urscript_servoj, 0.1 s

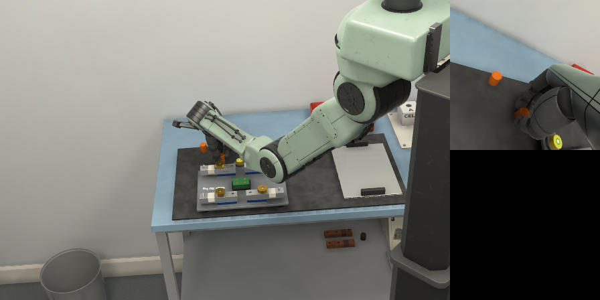R joints 6 35 58 -34 -77 68, 742 -173 35, 0 1 -100, 33 -94 -1, 11, tips 20 41 148, 31 70 150, 7 72 150, -14 50 71. Torso joints 683. Base. Camera -502 911 1222, 61 -54 -58, -70 -71 -8
servoj([0.1063, 0.6092, 1.0120, -0.5849, -1.3522, 1.1785])
rq_move(230)
set_thumb([0.020, 0.041, 0.148])
set_index([0.031, 0.070, 0.150])
set_middle([0.007, 0.072, 0.150])
set_ring([-0.014, 0.050, 0.071])
set_torso([0.683])
set_base([0.000, 0.000, 0.0000])

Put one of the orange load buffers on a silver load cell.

servoj([0.0947, 0.5886, 1.0767, -0.5766, -1.3808, 1.1415])
rq_move(254)
set_thumb([0.022, 0.063, 0.140])
set_index([0.029, 0.059, 0.146])
set_middle([0.007, 0.060, 0.145])
set_ring([-0.014, 0.051, 0.068])
set_base([0.000, 0.000, -0.0003])
